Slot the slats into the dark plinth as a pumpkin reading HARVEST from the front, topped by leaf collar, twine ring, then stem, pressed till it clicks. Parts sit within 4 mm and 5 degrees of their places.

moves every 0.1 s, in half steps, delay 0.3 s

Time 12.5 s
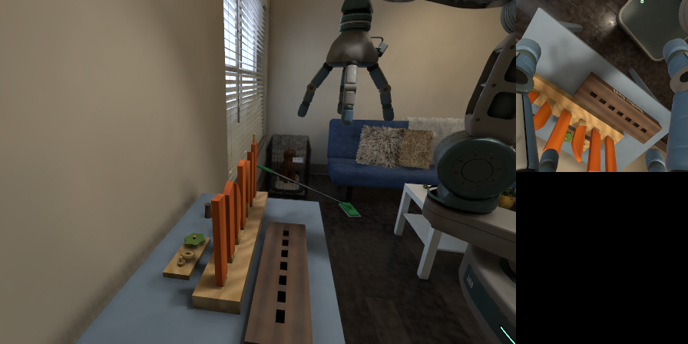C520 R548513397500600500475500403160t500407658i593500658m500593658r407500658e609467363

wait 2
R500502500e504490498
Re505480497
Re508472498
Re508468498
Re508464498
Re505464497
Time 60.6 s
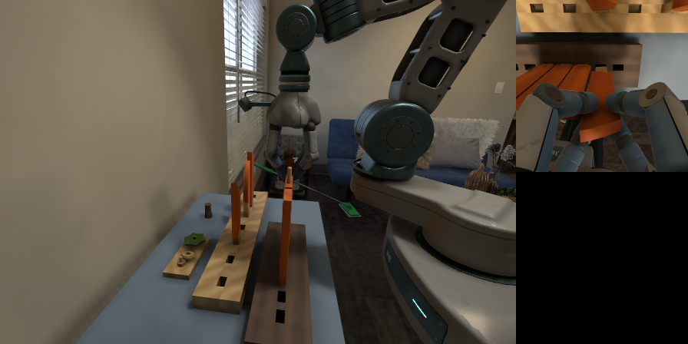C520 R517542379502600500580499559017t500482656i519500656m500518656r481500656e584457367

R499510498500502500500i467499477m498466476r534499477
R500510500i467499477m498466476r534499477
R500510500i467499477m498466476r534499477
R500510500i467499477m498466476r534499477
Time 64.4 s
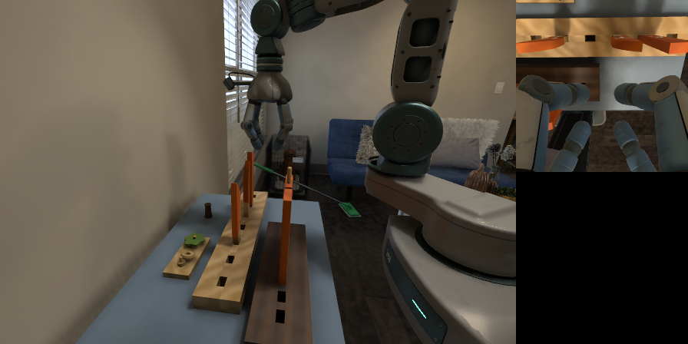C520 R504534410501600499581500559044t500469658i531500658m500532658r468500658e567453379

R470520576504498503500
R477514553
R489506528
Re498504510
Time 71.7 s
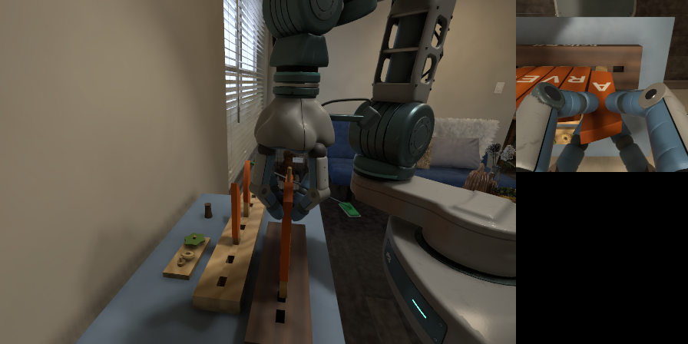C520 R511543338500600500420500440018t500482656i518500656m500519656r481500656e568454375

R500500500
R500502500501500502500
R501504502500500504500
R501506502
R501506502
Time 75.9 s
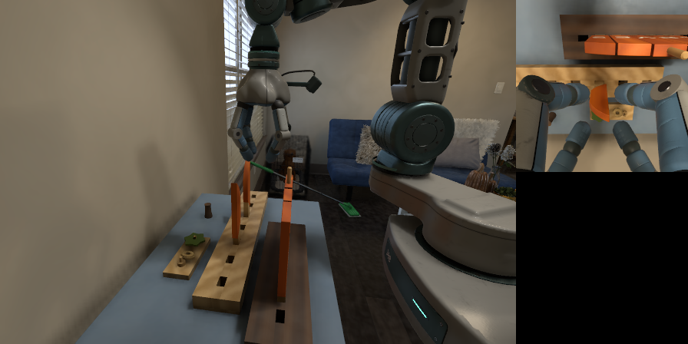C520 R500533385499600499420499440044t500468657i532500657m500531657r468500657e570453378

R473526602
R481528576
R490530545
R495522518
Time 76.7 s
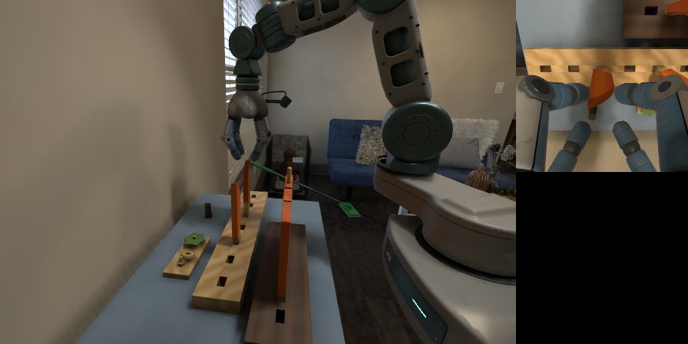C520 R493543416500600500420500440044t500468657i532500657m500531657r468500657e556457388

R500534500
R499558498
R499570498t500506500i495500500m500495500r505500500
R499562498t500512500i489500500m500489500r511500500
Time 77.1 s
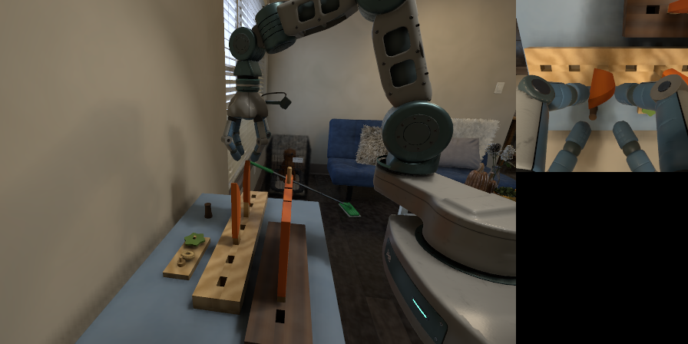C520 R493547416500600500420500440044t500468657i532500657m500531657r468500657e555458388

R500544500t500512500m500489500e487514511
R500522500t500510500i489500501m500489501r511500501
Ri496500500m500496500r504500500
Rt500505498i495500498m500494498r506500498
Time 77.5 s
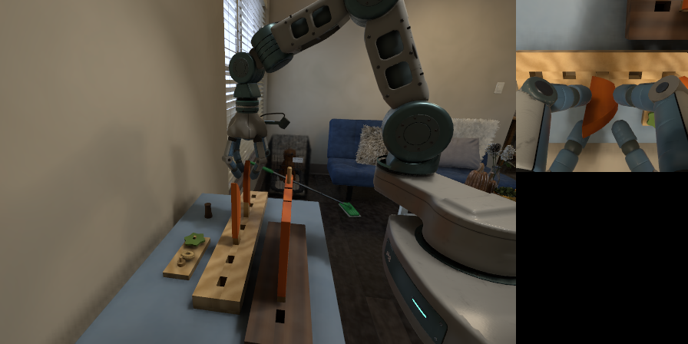C520 R492558416500600500420500440030t500476658i526500657m500525657r474500657e551460390

Rt500514492i481500489m500480488r520500488
R500502500t500521487i470500481m500469480r531500480
Rt500521487i470500481m500469479r531500479
Rt500523486i468500479m500467477r533500477
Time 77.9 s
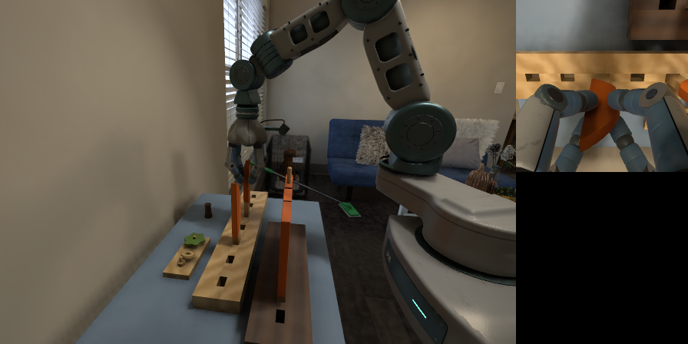C520 R493560416500600500420500440021t500481658i521500658m500521658r478500658e551461390

R500488500t500523486i468500479m500466477r534500477
R500468500i468500478
R500454500500504500500
R502452499499510498500
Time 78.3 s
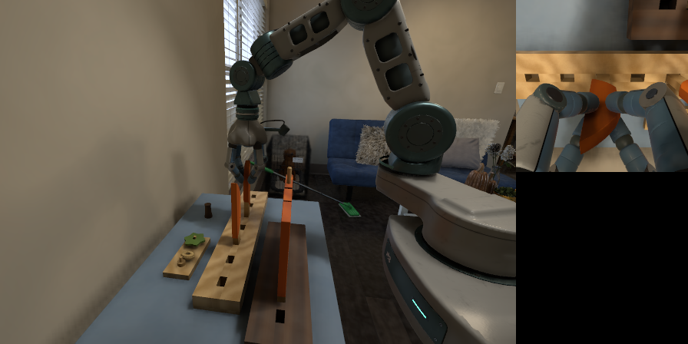C520 R493560416500600500420500440017t500482657i519500656m500519657r480500656e551460390

R502458499499520498500
R501470497500530500500
R502480495500538500500
R506484495500540500500
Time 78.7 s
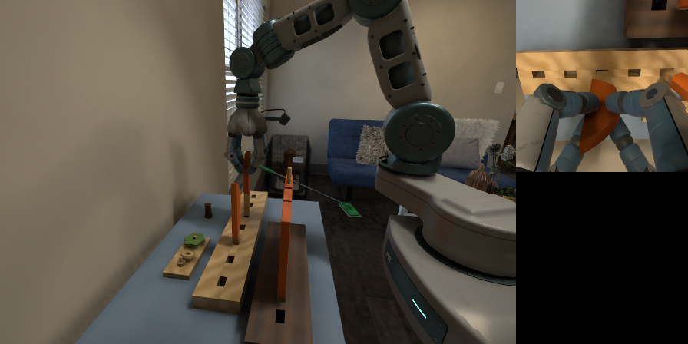C520 R493551416500600500417500444017t500483656i519500656m500519657r481500657e554458389

R508486494500540500500
R509486491500538500500
R508488489500538500500
R510490489499540498500
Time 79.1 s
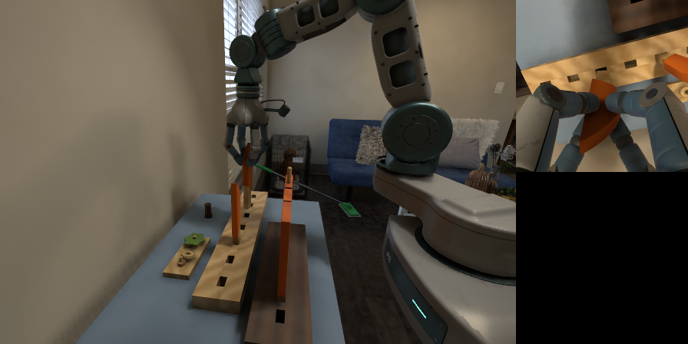C520 R493547415499600500405500469017t500483656i519500656m500519657r481500656e556457387

R513492489500540500500
R513494489500538500500
R512496488500538500500
R514498487499540498500
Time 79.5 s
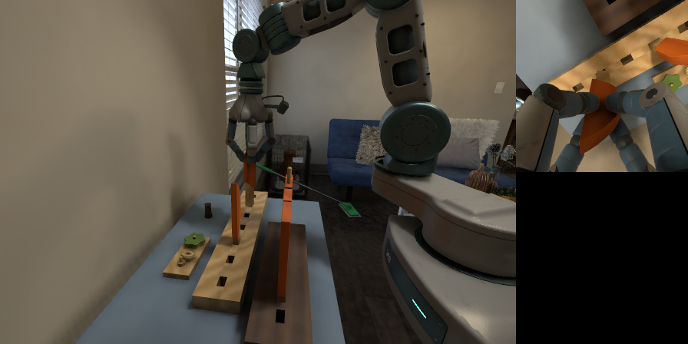C520 R496544413500600500400500497017t500483656i519500656m500519657r481500656e559456385

R512498488500540500500e516498497
R514500487500538500500
R514500489500538500500
R512500488500538500500
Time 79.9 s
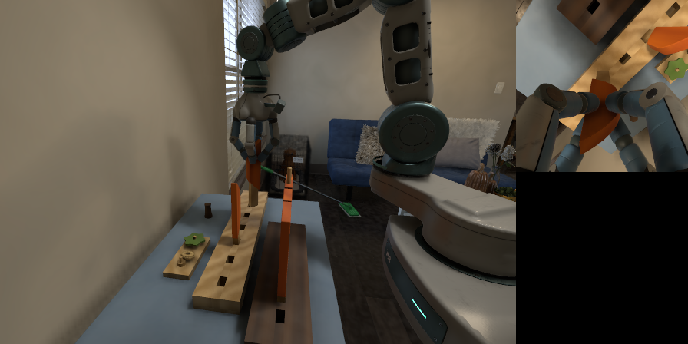C520 R498544410500600501403500526017t500483656i519500656m500519657r481500656e562455383

R512500488500540500500t500522486i469500479m499466476r534500476
R514498487500540500500
R514500487500538500500
R514500487500538500500
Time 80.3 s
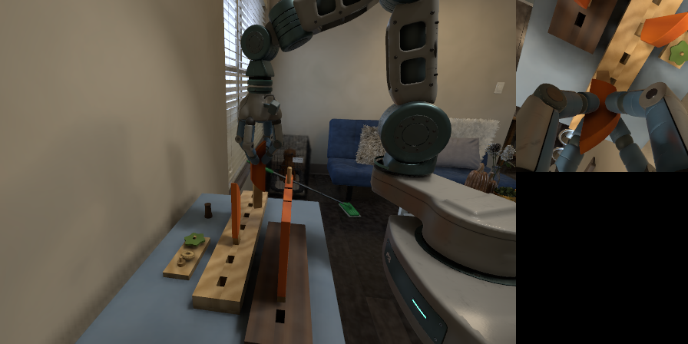C520 R501544408500600501415499552017t500483656i519500656m500519657r481500656e564454382

R514500489500540500500
R514500487500540500500
R512500488499538498500
R512498488499538498500
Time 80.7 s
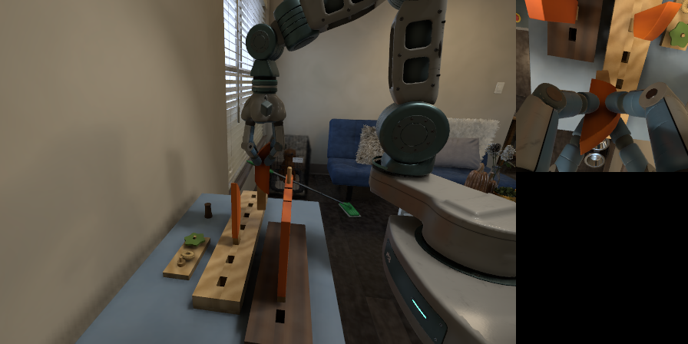C520 R504544405500600501433499574017t500482656i519500656m500519657r481500656e567454380

R514500487500540500500
R514500487500540500500
R514500487500538500500
R512500488500538500500e514498498
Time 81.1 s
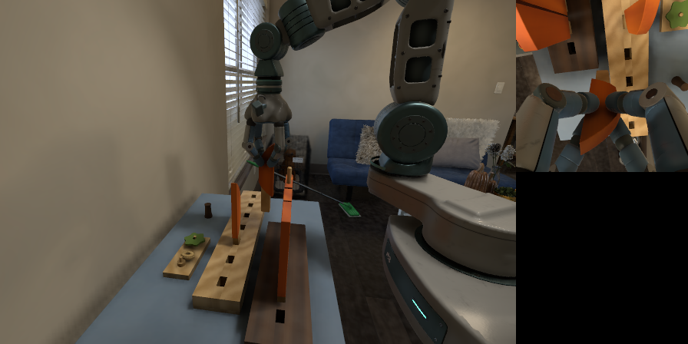C520 R507544402501600501457499590017t500482656i519500656m500519657r481500656e570453378

R514500489500540500500e515498499
R514498489500540500500
R512500488500538500500t500522487m499466476
R511500486500538500500m499466476
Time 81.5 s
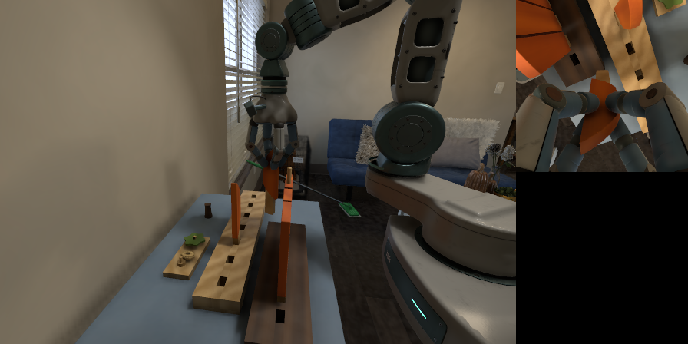C520 R509544400501600501485499599017t500483656i519500656m500519657r481500656e573453377

R514500487500540500500m499466476
R514500489499540498500m499466476
R514500487499538498500m499466476
R512500488500538500500m499466476
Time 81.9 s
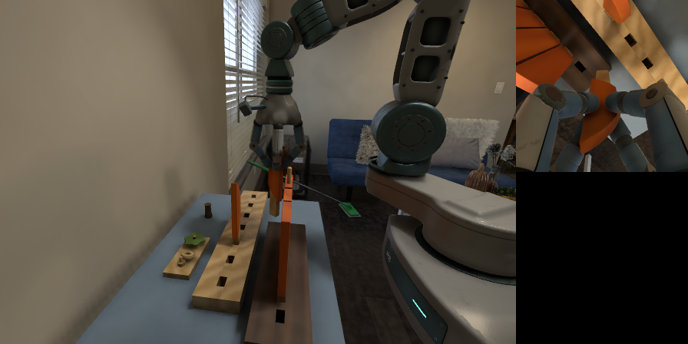C520 R512544397501600501514499599017t500482656i519500656m500519657r481500656e576453375

R514498487500540500500m499466476
R514500487500540500500m498466476
R512502488500538500500m498466476
R510504489500538500500m498466476
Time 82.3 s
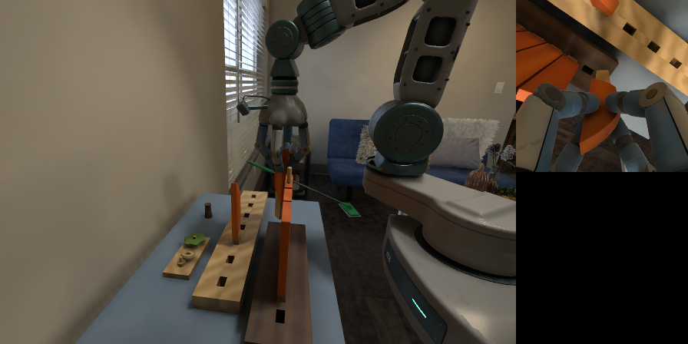C520 R515544394502600501542499591017t500482656i519500656m500519657r481500656e579454373

R509506487499540498500t500521488m498466476
R506510486500540500500m498466476
R506516486500532500500m498466476e504502500
R504524485500520500500m498466476
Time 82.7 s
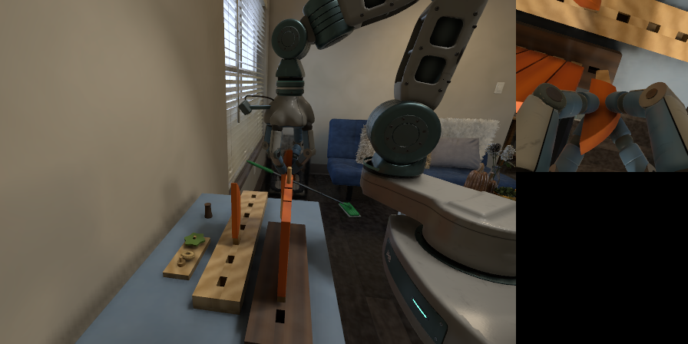C520 R517545392502600500566499575017t500482656i519500656m500519657r481500656e581454371

R503522488500510500500m498466476
R499512494m498466476
Rm498466475
Ri469499479m498466475
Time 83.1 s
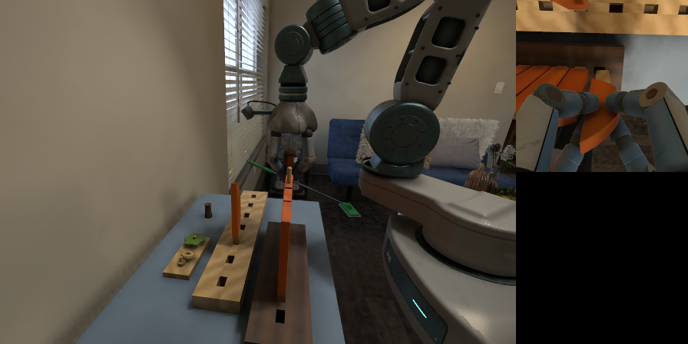C520 R518549388502600500580498560017t500482656i519500656m500519657r481500656e581455370

Ri469499479m498466475r534499476
Ri469499479m498466476r534499476
R499500498500502500500i469499479m498466476r534499476
R496504497i469499479m498466476r534499476
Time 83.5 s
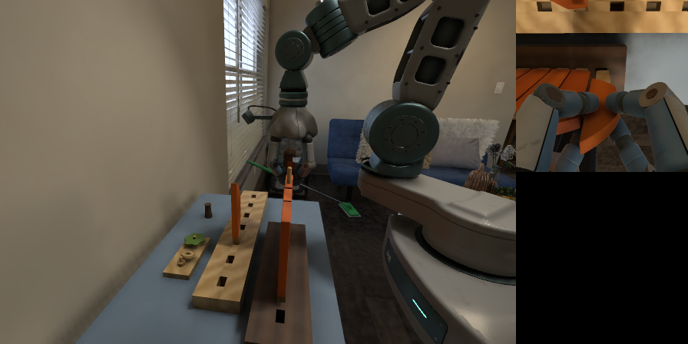C520 R518549388502600500580499560017t500482656i519500656m500518656r481500656e581455370

R496506497500502500500i469499479m498466476r534499476e496498511
R499508498i469499479m498466476r534499476e498496514
R503508501i469499479m498466476r534499476e499496512
R500510500498500501500i469499479m498466475e497498508
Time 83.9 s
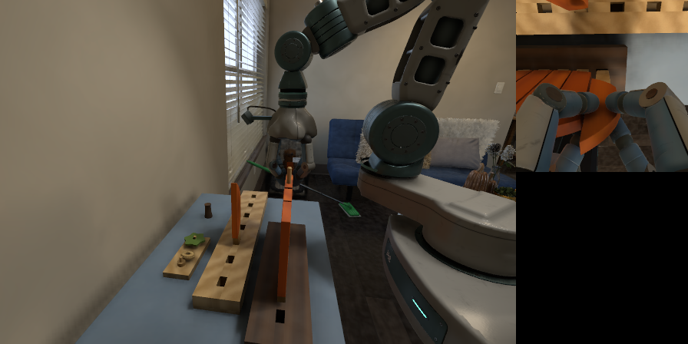C520 R518550388502600500581498559017t500482656i519500656m500518656r481500656e580454371

R500510500i469499479m498466475r534499475e495498509
R500510500i469499479m498466475r534499475e497498508
R500510500i469499479m498466475r534499475e497498508
R500510500i469499479m498466476r534499476e495498509
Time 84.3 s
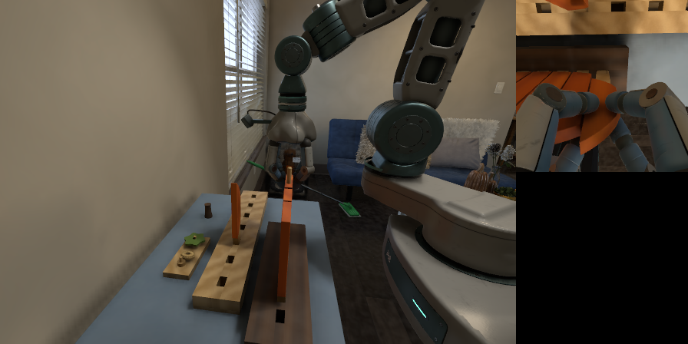C520 R518552388502600499581499559017t500482656i519500656m500518656r481500656e579454373

R500508500i469499479m498466476r534499476e496498506
R500510500i469499479m498466475r534499476e496498506
R500510500i469499479m498466475r534499476e495500507
R500510500i469499479m498466475r534499476e495500507
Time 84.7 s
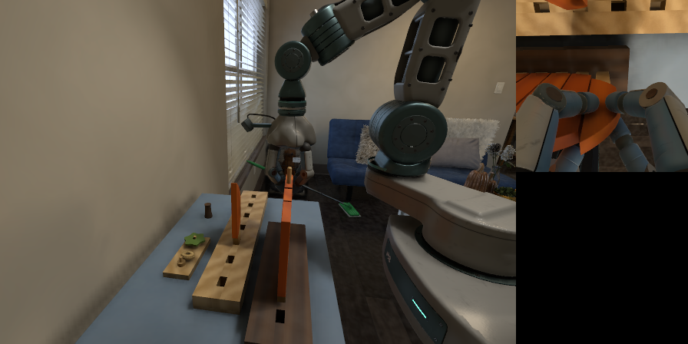C520 R518554388502600499581499559017t500482656i519500656m500518656r481500656e578453375

R500510500t499521488i469499479m498466475r534499475e495498507
R500510500t500516492i476499486m498473483r527499483e496498506
Rt500506497i491500496m499490495r510500495e498500505
R500502500t500499500i501500500m500501500r499500500
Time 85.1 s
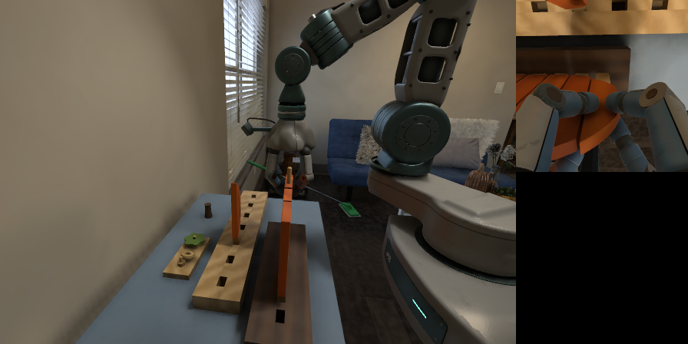C520 R518557388502600499581499558017t500482656i519500656m500518656r481500656e577453376

Rt500497500i503500500m500503500r497500500
Rt500495500i505500500m500505500r495500500
Rt500488500i512500500m500511500r489500500
R500500500t500487500i513500500m500512500r488500500
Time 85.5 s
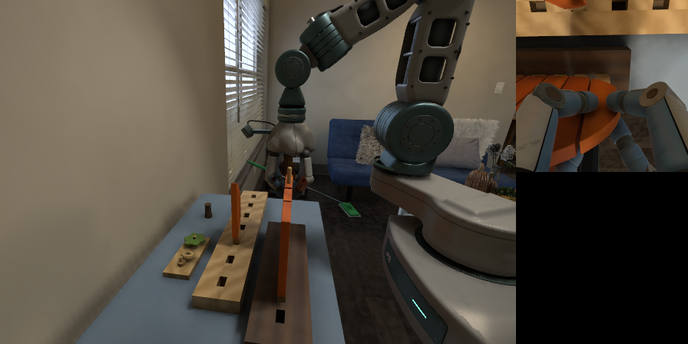C520 R518557388502600499581499558022t500480657i521500657m500521657r478500657e577453377

Rt500492501i508500501m500508501r493500501
Ri502500501m500503501r498500501
Rt500501500
Rt500501500m500499500
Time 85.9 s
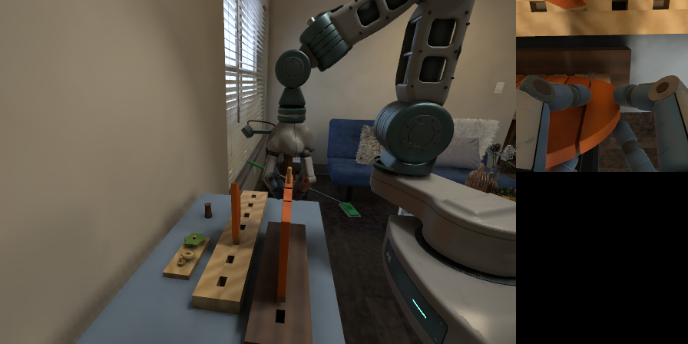C520 R518558388501600499581499559046t500467657i533500657m500532657r467500657e577453377

Rr501500500
hold
hold
hold
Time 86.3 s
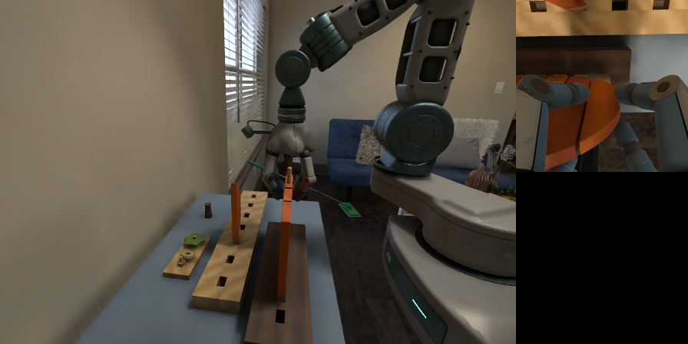C520 R518558388502600499581499559045t500468657i532500657m500532658r468500658e577453377

hold
R500482500
R500460500
R500434500
R497414499
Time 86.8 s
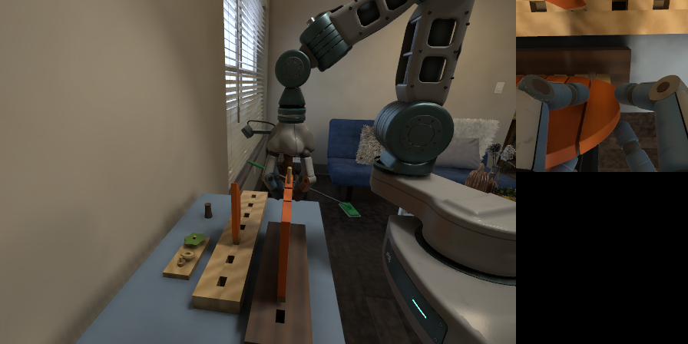C520 R518557388502600499581499559045t500468657i532500658m500532658r468500658e577453377

R483406497
R466410494
R438436490
R415462485502498499500
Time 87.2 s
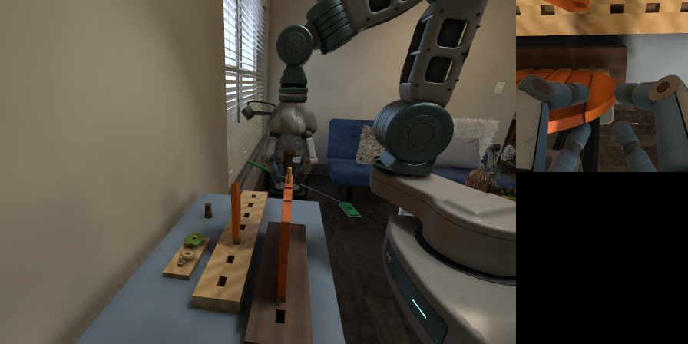C520 R518542388501600499581500559045t500468657i532500658m500532658r468500658e584454375

R400486481e410496506
R402506481501498502500
R420536485
R440560491
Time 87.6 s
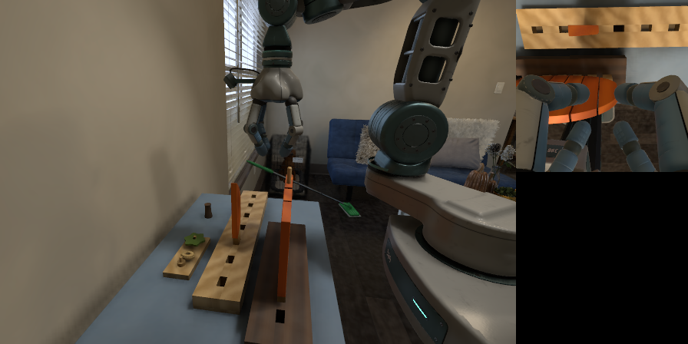C520 R504530386501600500581499559045t500468657i532500658m500532658r468500658e571453376

R467562496
R488550499
R500528500
hold
